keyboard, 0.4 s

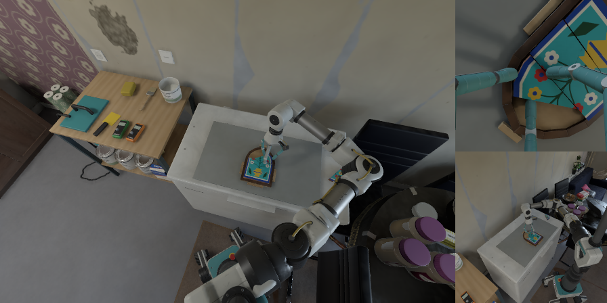R 209 891 439, 1 99 -17, -100 1 0, 44, tips 0 -26 199, 25 14 199, -26 14 200. Base. Camera 931, 0 88 47, 100 0 0

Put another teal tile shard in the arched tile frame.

> d6 r19 w1 i1 z20 thumb 0 -13 0 index 12 7 0 middle -9 5 -1
